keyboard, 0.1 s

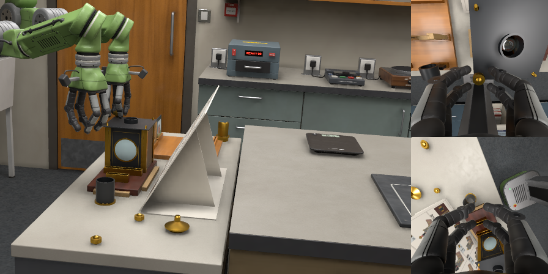R -275 344 1384, 0 100 0, -86 0 50, 14, tips 18 -15 147, 18 15 147, -18 14 146, -18 -15 147. L -249 374 1706, 0 100 0, -16 0 -99, 30, tips 19 23 147, 18 -23 147, -18 -23 147, -18 23 147. Base. Camera 543, 1 25 97, 100 -6 0

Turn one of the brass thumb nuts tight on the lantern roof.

-
